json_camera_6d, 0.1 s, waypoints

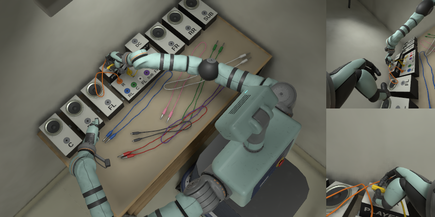R -243 -192 1434, -49 48 72, -56 -81 17, 2, tips 15 28 91, 16 46 93, 6 38 52. L -255 78 1237, 3 -18 98, -4 98 18, 12, tips 14 -22 90, 14 -57 91, 5 -37 62. Base. Camera 1421, 0 -34 -94
{"right": {"position": [-0.243, -0.192, 1.434], "rotation": [-0.670, 0.322, -0.669, -0.558, -0.813, 0.167], "gripper": 0.002, "thumb": [0.015, 0.028, 0.091], "index": [0.016, 0.046, 0.093], "middle": [0.006, 0.038, 0.052]}, "left": {"position": [-0.255, 0.078, 1.237], "rotation": [0.999, 0.040, -0.021, -0.035, 0.984, 0.177], "gripper": 0.012, "thumb": [0.014, -0.022, 0.090], "index": [0.014, -0.057, 0.091], "middle": [0.005, -0.037, 0.062]}, "base": [0.000, 0.000, 0.000]}

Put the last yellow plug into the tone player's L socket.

{"right": {"position": [-0.206, -0.191, 1.418], "rotation": [-0.677, 0.522, -0.519, -0.677, -0.719, 0.160], "gripper": 0.000, "thumb": [0.016, 0.043, 0.083], "index": [0.019, 0.031, 0.083], "middle": [0.006, 0.038, 0.052]}, "left": {"position": [-0.255, 0.078, 1.237], "rotation": [0.999, 0.040, -0.021, -0.035, 0.983, 0.177], "gripper": 0.012, "thumb": [0.014, -0.022, 0.090], "index": [0.014, -0.058, 0.091], "middle": [0.005, -0.037, 0.061]}, "base": [0.000, 0.000, 0.000]}
